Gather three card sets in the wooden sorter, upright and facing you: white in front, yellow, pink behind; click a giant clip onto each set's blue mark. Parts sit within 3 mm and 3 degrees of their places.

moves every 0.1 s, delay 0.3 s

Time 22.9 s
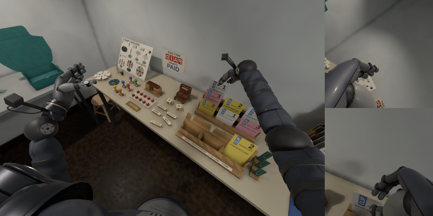C547 R587609403472592527563497577015t515532625i524561626m506562626r490540566l479539560e588580291 L429561351574483566568513427096t515512623i521394624m504394625r487393622l472396602e423632247

hold
Rt500507500i500494500m500494500
hold
Rt500507499i500494499m500494499
Rt500507499i500494499m500494499
R500496500t501503499i499498500m500498499
R501488500t501506498i499497499m500497499r500500498l500501498
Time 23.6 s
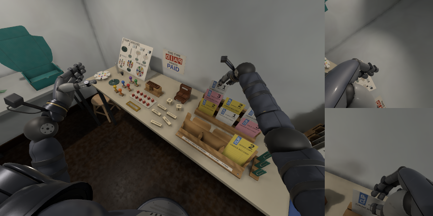C547 R587611403472592528563496577006t515536625i524557626m506558626r490540566l479539560e588581291 L429561351574483566568513427096t515512623i521394624m504394625r487393622l472396602e423632247

R501476500r500500497l501500497
R500464500t500506498i499497499m500497499
R500455501r500500497l501500497
R500453501r500500497e502474507
R500457495499500500500e505479503
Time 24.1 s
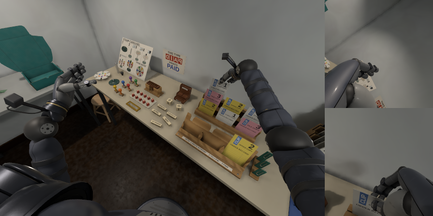C547 R588606403472592528564496577000t515541624i524554625m506554625r490540564l479539558e588579291 L429561351574483566568513427096t515512623i521394624m504394625r487393622l472396602e423632247

R499464485498500500500r500501498l500501498e510489498
R498476473498500501500e518503491
R499490462497500501500
R501501454495500502500
R504506451495500502500
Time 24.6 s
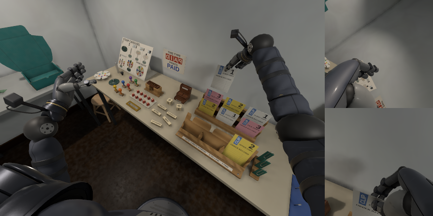C547 R588585402472592527564497577000t515541624i523554625m507553625r490540561l479539555e591569293 L429561351574483566568513427096t515512623i521394624m504394625r487393622l472396602e423632248

R507509450495499502500
R509510449495499502500
R510511449494500502500
R510511450494500502500
R510511451495499502500e523512466
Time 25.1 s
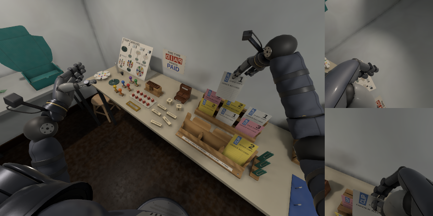C547 R588582377470593521564504577000t515541624i523554625m507553625r490541560l479540554e604580281 L429561351574483566568513427096t515512623i521394624m504394625r487393622l472396602e423632248

R510511450495499503500
R511511449495500503500
R511511450494500502500
R510511451494499502500e521500458
R509510453495499502500e524493453
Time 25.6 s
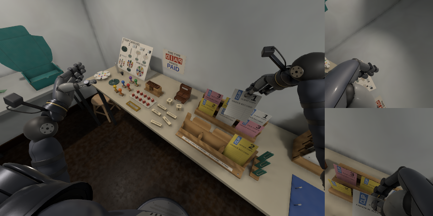C547 R593588350466593513563512577000t515541624i523554625m507553625r490541560l479540554e616588263 L429561351574483566568513427096t515512623i521394624m504394625r487393622l472396602e423632248

R508508460496500502500e518493459
R506506471497500501500
R503504484498500501500
hold
R501500500
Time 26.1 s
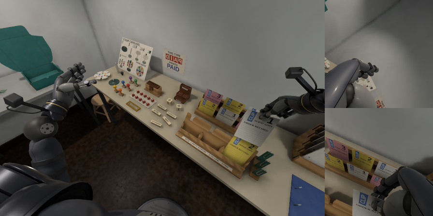C547 R598593324463593505563520575000t515541624i523554625m507553625r490541560l479540554e627588241 L429561351574483566568513427096t515512623i521394624m504394625r487393622l472396602e423632248

hold
hold
R502507501501500501500
R504517503502501503500
R507529505504502505500
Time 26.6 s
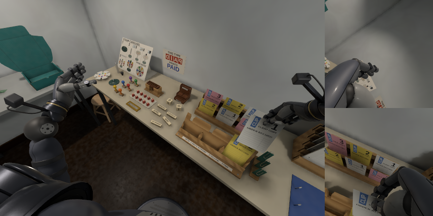C547 R599594320463593504563522575000t515541624i523554625m507553625r490541560l479540554e628588237 L429561351574483566568513427096t515512623i521394624m504394625r487393622l472396602e423632247

R507539504506502506500
R499542495506501502500
R490540486506501498500
R485537482505500496500
R485535483505500496500
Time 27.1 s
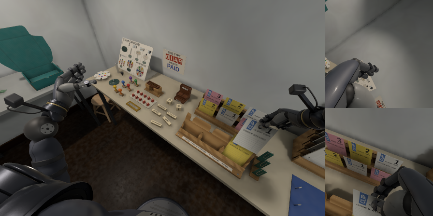C547 R601606322457590509562522575000t515541624i523554625m507553625r490541560l479540554e627593229 L429561351574483566568513427096t515512623i521394624m504394625r487393622l472396602e423632247

R488529486504500497500
R491521490503500498500
R494515493
R495512494501500499500
R497507496
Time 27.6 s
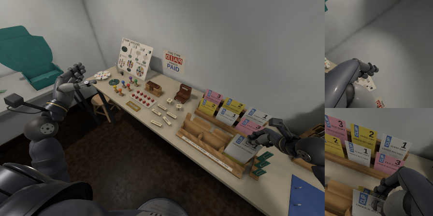C547 R595625315461591518564512576000t515541624i523554625m507553625r490541560l479540554e623599212 L429561351574483566568513427096t515512623i521394624m504394625r487393622l472396602e423632248

hold
hold
hold
Rt500505499r499501499
R500500500t500503499i500498499
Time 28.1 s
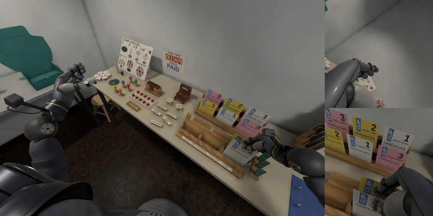C547 R593630312463591520564509576000t515541624i523554625m507553625r490541560l479540554e622600208 L429561351574483566568513427096t515512623i521394624m504394625r487393622l472396602e423632248

R501501501t500501500i500499500m500499500r500501500
R502502502t500499500i500501500m500501500r501499501
R502501503t500498500i500503500m500503500
R502500503t500497500i500504500m500504500
R502498502t500496500i500505500m500505500
R501495502t500495500i500505500m500505500r499500502l500500502
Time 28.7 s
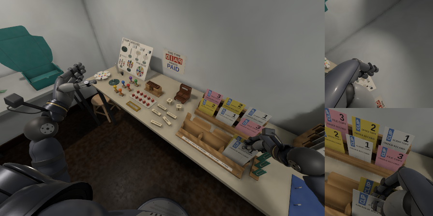C547 R594631313463591520564509576000t515539625i523554625m507554625r491541560l479540554e621600208 L429561351574483566568513427096t515512623i521394624m504394625r487393622l472396602e423632248

R503489503t500496500m500504500r499500504l500499504
R504484507t501497500r499500504
R506480518i500501500r500500504l500499504
R505480531501500499500r500500502l500500502
R497484542r500500502
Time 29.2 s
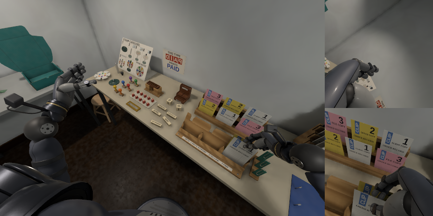C547 R595627314463591520564509576012t514534624i523561625m507561625r490541563l479540556e622600210 L429561351574483566568513427096t515512623i521394624m504394625r487393622l472396602e423632248

R488490548501500498500
R484492550502500497500
R483493550502500497500
R484493550502500498500
R484493550502500498500
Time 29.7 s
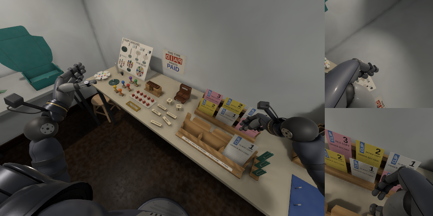C547 R594620331464591521564508577014t515533624i523561625m507561625r490540566l478539559e619603230 L429561351574483566568513427096t515512623i521394624m504394625r487393622l472396602e423632248

R484493550503500498500
R484493550503500498500
R484493550502500498500
R485493550502501497500
R487494550503501498500e476482538
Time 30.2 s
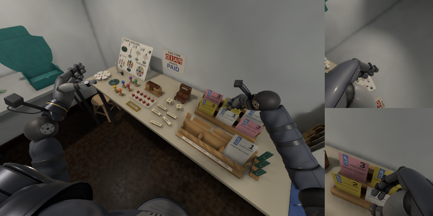C547 R586616359468592523563503577014t515533624i523561625m507561625r490540566l478539559e608604257 L429561351574483566568513427096t515512623i521394624m504394625r487393622l472396602e423632247

R490495549503500498500e477479535
R500499541
R508505531
R509515518
R506522508
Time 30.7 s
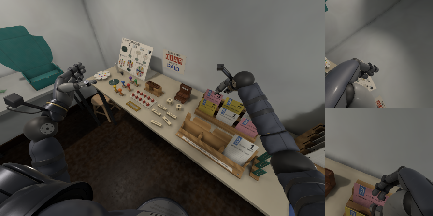C547 R578612388472592526563497578014t515533624i523561625m507561625r490540566l478539559e595595279 L429561351574483566568513427096t515512623i521394624m504394625r487393622l472396602e423632248

R504523501
R502518500
R501511500
hold
hold
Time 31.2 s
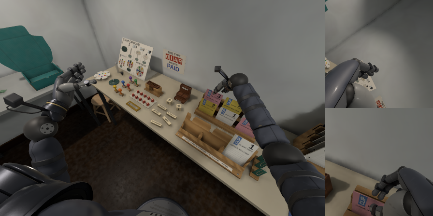C547 R581620395472592527563497577014t515533624i523561625m507561625r490540566l478539559e589592285 L429561351574483566568513427096t515512623i521394624m504394625r487393622l472396602e423632248

hold
Rt500505500i500496500m500495500
hold
Rt500505500i500495500m500495500
Rt500505500i500495500m500495500
Rt500504500i500495500m500495500
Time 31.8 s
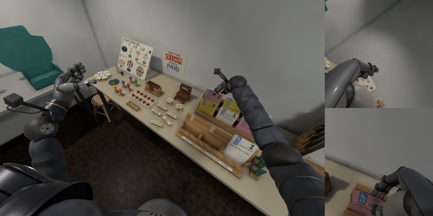C547 R581622396472592527563497577010t515535624i524560625m507559625r490540566l478539559e589593284 L429561351574483566568513427096t515512623i521394624m504394625r487393622l472396602e423632248

Rt500505500i500495500m500495500
R500495500t500503499i500498499m500498499
R500488500t500506497m499498498r500500497l501500498
R500476500i499499499
R500463500t500508498i499496499m499496499r500500497l501500497
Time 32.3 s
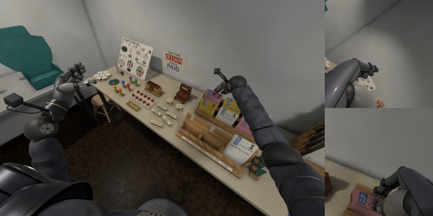C547 R581622396472592527563497577000t515539625i524553626m507553626r490540566l478539559e589593284 L429561351574483566568513427096t515512623i521394624m504394625r487393622l472396602e423632248

R501454500r500500497
R501452500t501507499r500500497l500500498e505477509
R500458493499500500500e508482505
R499469481497500501500m500496498r500501498l500501498e511493497
R497481467496500502500e515505489
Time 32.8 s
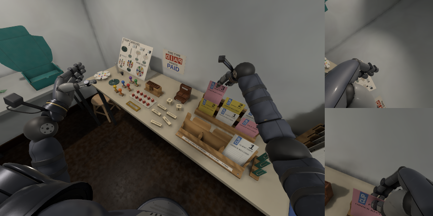C547 R581607396472592527564496577000t515540625i524553625m506553626r490540563l479539556e590588286 L429561351574483566568513427096t515512623i521394624m504394625r487393622l472396602e423632248

R495492455495500503500e519513481
R495500449493500504500
R495502447493499504500
R495502448493499504500
R494503448492500504500
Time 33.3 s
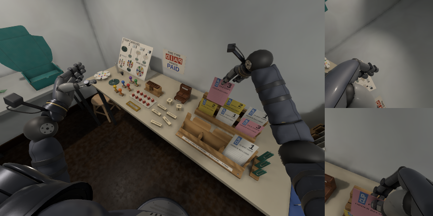C547 R580593380470593522564503577000t515540625i524553626m506553626r490541560l479540554e597586283 L429561351574483566568513427096t515512623i521394624m504394625r487393622l472396602e423632248

R494502448492499504500
R495502450493499503500e519505477
R496502458494500503500e523496478
R497502470495500502500e521492482
R498501483497499502500e514491489
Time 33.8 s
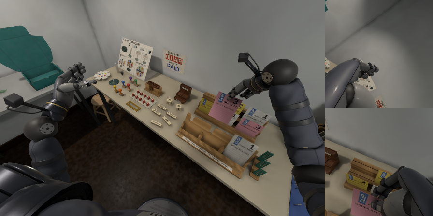C547 R577593351463592510563517576000t515540625i524553626m506553626r490541560l479540554e605594271 L429561351574483566568513427096t515512623i521394624m504394625r487393622l472396602e423632248

R499500493
hold
hold
hold
R502508502
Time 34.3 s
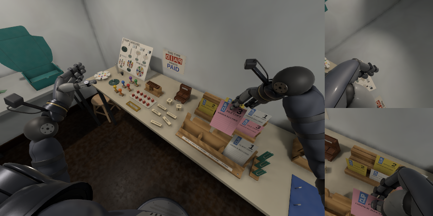C547 R575594340461592506562522575000t515540625i524553626m506553626r490541560l479540554e614592263 L429561351574483566568513427096t515512623i521394624m504394625r487393622l472396602e423632248

R505517505501500501500
R508530507501500503500
R508539507501500503500
R503543501501500502500
R496543494500500502500
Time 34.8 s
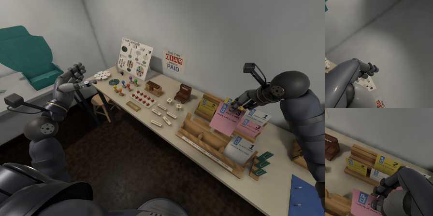C547 R576597341460591506562522575000t515540625i524553626m506553626r490541560l479540554e614594261 L429561351574483566568513427096t515512623i521394624m504394625r487393622l472396602e423632247

R492541490
R491538489499500501500
R492530490500500500500
R494522492501500499500
R495516493502500499500
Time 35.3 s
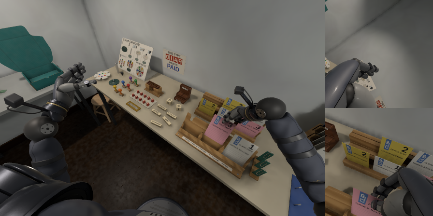C547 R576622340456590506560525576000t515540625i524553626m506553626r490541560l479540554e613603251 L429561351574483566568513427096t515512623i521394624m504394625r487393622l472396602e423632247

R495512494501500499500
R497506497501500499500
hold
R500500500
hold
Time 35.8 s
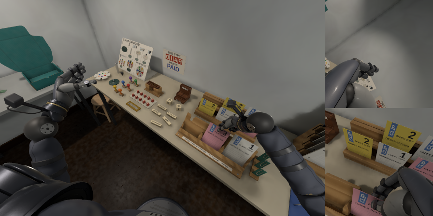C547 R573632336457590507561523576000t515540625i524553626m506553626r490541560l479540554e612608244 L429561351574483566568513427096t515512623i521394624m504394625r487393622l472396602e423632248

Rt500506498i499497499m500497498
R501500501t500502500i500499500m500499500
R502501502t500499500i500501500m500501500
R502501502t500498500i500502500m500502500
R502500502t500497500i500504500m500504500
R502498502t500496500i500505500m500505500
R502495502t500493500i500506500m500507500r500500502l500500502e503496504
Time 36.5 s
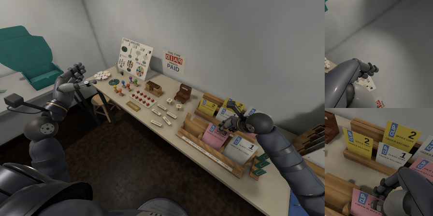C547 R573632337457590507561522576000t515540625i524554626m506553626r490541560l479540554e611608244 L429561351574483566568513427096t515512623i521394624m504394625r487393622l472396602e423632247

R503490504t500495499m500505499r500498503l500498503e504494506
R505484507r500498503
R512479515501500499500r500499503l501499503
R520476524502500498500
R526479532504501495500r500500502
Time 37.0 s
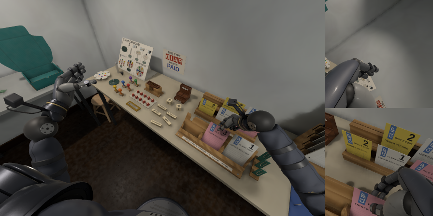C547 R574630338457590507561522576013t515533625i524561626m506561626r490541561l479540555e612607245 L429561351574483566568513427096t515512623i521394624m504394625r487393622l472396602e423632248

R529482536507501493500r500500502l500500501
R530484537508501493500r500501501l500500501
R531484537508501493500r500501501
R531486537508500493500
R530489536507500493500
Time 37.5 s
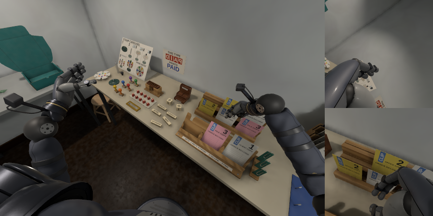C547 R586619352463592513562514577014t515532624i524561626m506562625r490539565l479539558e613601255 L429561351574483566568513427096t515512623i521394624m504394625r487393622l472396602e423632248

R525495531505501495500
R520502525
R513513515
R506521507501500499500e498503499
R502522501
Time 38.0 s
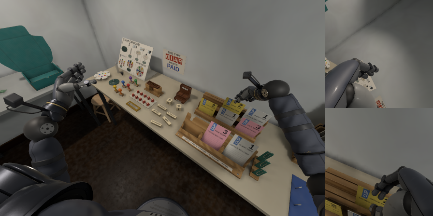C547 R602613371474593524564498577014t515532624i524561626m506562625r490540566l479539559e611595264 L429561351574483566568513427096t515512623i521394624m504394625r487393622l472396602e423632248

R501517500
R500510500
hold
hold
hold
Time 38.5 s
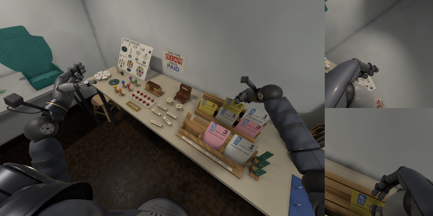C547 R605621376475593525564496577014t515532624i524561626m506562625r490540566l479539559e609596266 L429561351574483566568513427096t515512623i521394624m504394625r487393622l472396602e423632248

Rt500504500i500495500m500496500
Ri500494500m500495500
Rt500504500i500494499m500495500
Rt500504500i500493499m500495500
Rt500504500i500494500m500495500
Rt500504500m500495500
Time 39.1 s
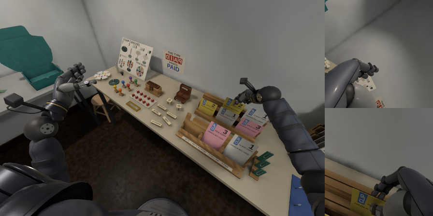C547 R605622376475593525564496577009t515535624i524558626m506559625r490540566l479539559e609596265 L429561351574483566568513427096t515512623i521394624m504394625r487393622l472396602e423632248

R500499499t500501500i499499500m500498500
R500492500t500504498i499497498m500499499r500500499
R500482500t500506497i499497498r500500497l500500498
R500467501t500507498i499496499m500497499
R501457500i499496499r500500497l501500497
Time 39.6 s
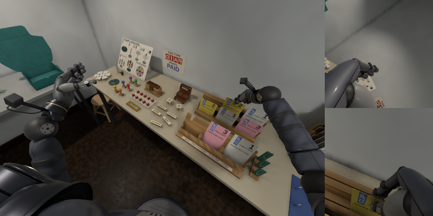C547 R605622376475593525564496577000t515538625i524552626m506552626r490540566l479539559e609596265 L429561351574483566568513427096t515512623i521394624m504394625r487393622l472396602e423632248

R500451500r500500497
R498453498499500501500l501501498
R490464488497500502500t501506498m499497498r500501498l500501498
R481477477496500503500e507493497
R473490468494500504500
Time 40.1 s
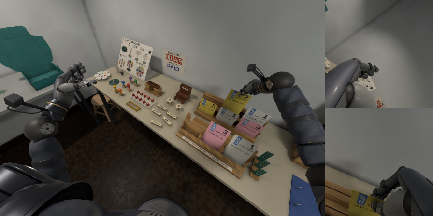C547 R606607376475593525564496577000t515539624i524551626m507552625r491540563l479539557e611590269 L429561351574483566568513427096t515512623i521394624m504394625r487393622l472396602e423632248

R468497462493500505500r499501498l500501499
R466502459493500505500
R466503458492500505500
R466502460492499505500
R468502463493499505500e501506494
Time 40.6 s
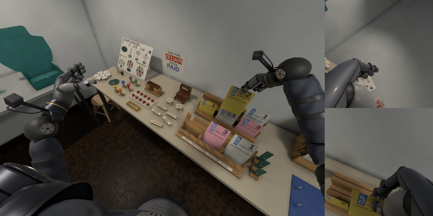C547 R596593365470594519564505577000t515539624i524551626m506552625r491541560l479540554e613587268 L429561351574483566568513427096t515512623i521394624m504394625r487393622l472396602e423632248

R476502471494500504500e505499494
R484502481496500503500e507494495
R493501491e505494497
hold
R500500500
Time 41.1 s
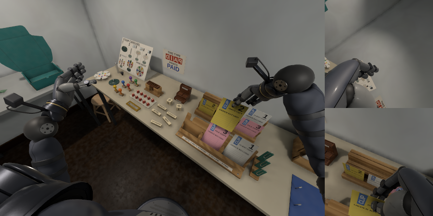C547 R578594342462592507563520575000t515539624i524551626m506552625r490542559l479541554e615591263 L429561351574483566568513427096t515512623i521394624m504394625r487393622l472396602e423632248

hold
R500501500499500501500
R502507502499501501500
R504516505499502500500
R506529506499503499500
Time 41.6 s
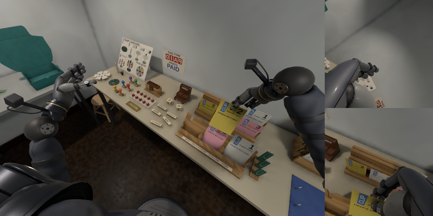C547 R576594340461592506562522575000t515539624i524551626m506552625r490542559l479541554e616590262 L429561351574483566568513427096t515512623i521394624m504394625r487393622l472396602e423632247

R505539505500504499500
R498542496502503498500
R490540486504502497500
R485537482505501496500
R485535482505500496500
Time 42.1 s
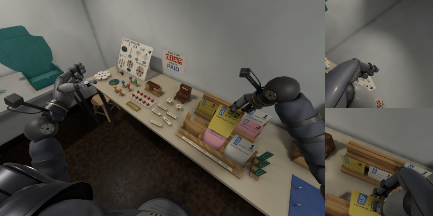C547 R577603342461592505565523573000t515539624i524551626m506552625r490542559l479541554e615594259 L429561351574483566568513427096t515512623i521394624m504394625r487393622l472396602e423632247

R488528486503500497500
R492521490502500498500m500498499
R494516493502500498500e501504491
R495512494
R497506496
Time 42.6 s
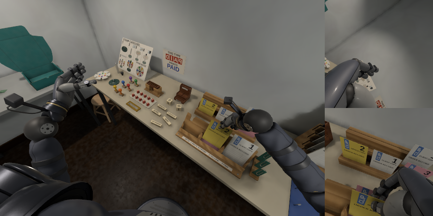C547 R572624335467593513568514572000t515539624i524551626m506552625r490542559l479541554e614604247 L429561351574483566568513427096t515512623i521394624m504394625r487393622l472396602e423632248

R499502499
hold
hold
R501500501t501504499i499497499m500498499
R502500502t500501500i500499500m500499500
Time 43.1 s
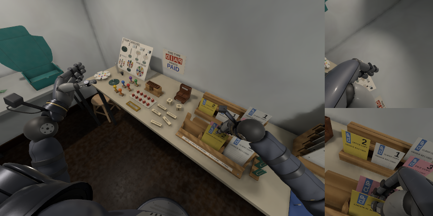C547 R570630332469594515568511572000t515539624i524551626m506552625r490542559l479541554e614605244 L429561351574483566568513427096t515512623i521394624m504394625r487393622l472396602e423632248

R502500503t500499500i500501500m500501500
R502500503t500498500i500502500m500502500
R502498502t500497500i500504500m500504500
R502495502t500496500i500505500m500505500
R503490503t500495500i500508500m500507500r500499503l500499502
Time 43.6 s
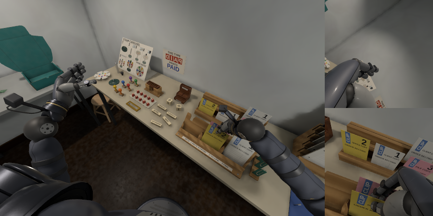C547 R570630333469594515568511572000t515538625i524552626m506553625r490542559l479541554e614605244 L429561351574483566568513427096t515512623i521394624m504394625r487393622l472396602e423632248

R506484506t500497500r500499505l500499504
R517480512501499499500
R529478517r500500504l501499504
R540482516502499498500l500500502
R548487513503498498500r500500502
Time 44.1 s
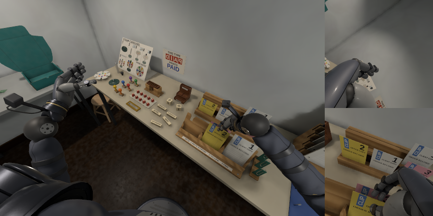C547 R573625336469594515568511573013t515533624i524560626m506561625r490541562l478540556e615604246 L429561351574483566568513427096t515512623i521394624m504394625r487393622l472396602e423632248

R551489512504498497500l500500501
R551489511504498497500
R551490511503498497500e513484491
R551490512503499497500e511484493
R550490513504499497500
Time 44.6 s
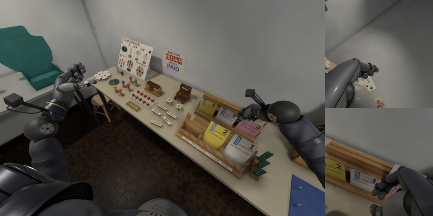C547 R594617343472594518566506575014t515532624i524561626m506561625r490541566l478540559e621596244 L429561351574483566568513427096t515512623i521394624m504394625r487393622l472396602e423632248

R547492514503499497500
R538497517502499498500
R528503519
R516513514
R507521507
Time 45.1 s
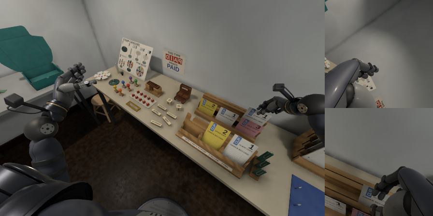C547 R623612351476595523564498577014t515532624i524561626m506561625r490541566l478539560e626589242 L429561351574483566568513427096t515512623i521394624m504394625r487393622l472396602e423632248

R501522502
R500518500
R499511499
hold
hold
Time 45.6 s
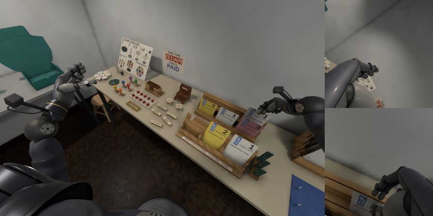C547 R629620356476594523563497577014t515532624i524561626m506561625r490541566l478539560e624591246 L429561351574483566568513427096t515512623i521394624m504394625r487393622l472396602e423632247

hold
Rt500505500i500495500m500496500
Ri500494500m500495500
Rt500505500i500494500m500495500
Rt500505500i500493500m500495500
Rt500505500m500495500
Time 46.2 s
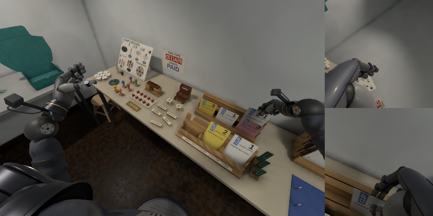C547 R629622356477594523564497577013t515533625i524560626m506561625r490541566l478539560e623592246 L429561351574483566568513427096t515512623i521394624m504394625r487393622l472396602e423632247

Rt500505500m500495500
Rt500503498i499496498m500499499
Rt501506497i498495498m500499498r500500498l501500498
R500499500r500500497
R500492500t501508498i499494498m500497499l501500497
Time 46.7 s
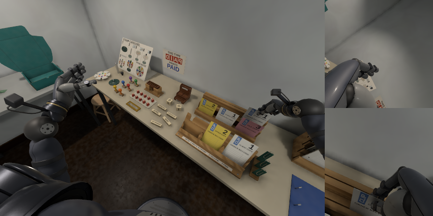C547 R629622356477594523564497577000t515539625i524553627m506553626r490541566l478539560e623592246 L429561351574483566568513427096t515512623i521394624m504394625r487393622l472396602e423632247

R501482500r500500497
R501468501r500500497l500500498
R500457501
R500452501r500501498l500501498
R498454500
